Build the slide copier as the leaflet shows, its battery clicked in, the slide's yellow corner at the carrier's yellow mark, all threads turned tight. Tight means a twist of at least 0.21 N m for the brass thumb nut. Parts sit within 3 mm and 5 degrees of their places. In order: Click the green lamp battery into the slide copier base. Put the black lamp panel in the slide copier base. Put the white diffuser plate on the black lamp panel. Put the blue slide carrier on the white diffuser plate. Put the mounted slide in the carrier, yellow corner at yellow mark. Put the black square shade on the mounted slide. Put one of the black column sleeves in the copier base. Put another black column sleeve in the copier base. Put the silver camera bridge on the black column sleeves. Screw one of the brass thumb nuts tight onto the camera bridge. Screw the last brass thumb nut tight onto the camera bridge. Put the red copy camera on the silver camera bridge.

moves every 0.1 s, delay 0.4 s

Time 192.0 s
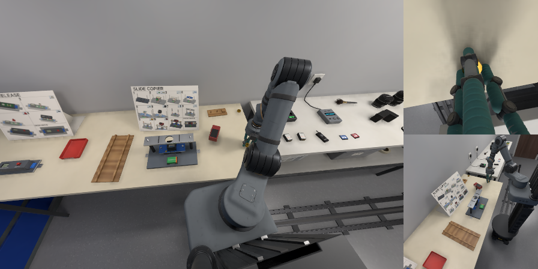C554 R573685369500600500440500580027e567555349 E487554

hold
R500490500
R499478499
R492464498500498500500
R483456498499496500500
R471455498499494500500
R460458497499492500500e465481466
R452464496499490500500
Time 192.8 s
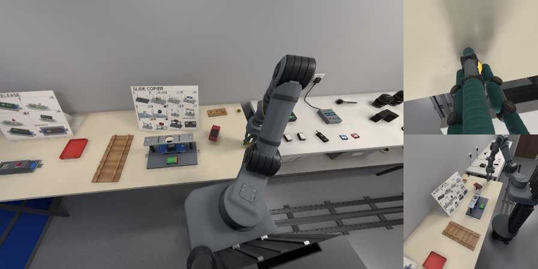C554 R572675368500600501439499580027e564549341 E487554

R447470496499490500500
R444475496499489500500
R442479495499488501500
R440483495499488501500
R440485496499488501500
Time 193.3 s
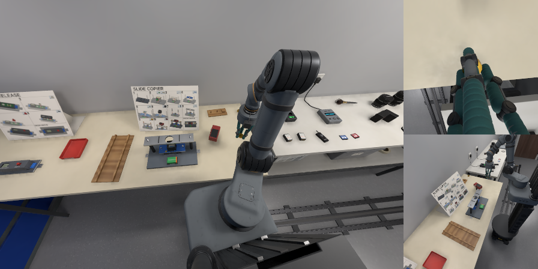C554 R550654367501600501428500569027e546539323 E487554

R440487496499487501500
R439488496499487501500
R438490495500488501500
R439491495500488501500
R445492496500489501500
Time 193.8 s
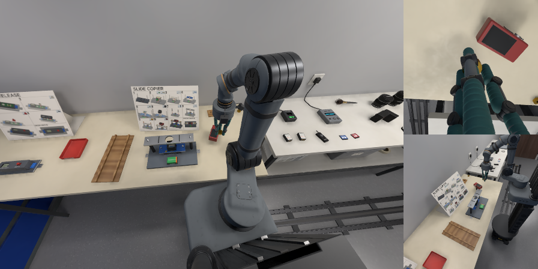C554 R517644364501600500414501551027e533538317 E487554

R452493497500490501500
R465495497500492501500
R478497498500495501500
R490499499
R497500500
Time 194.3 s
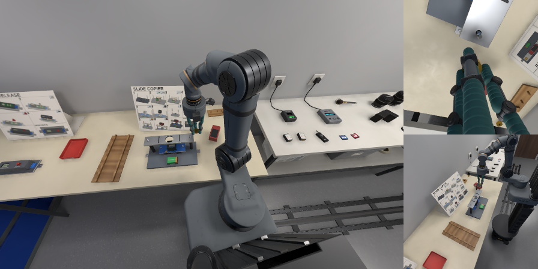C554 R486639362501600500405501531027e518539320 E487554

hold
hold
hold
R503507501
R505514502
R505516502501500501500
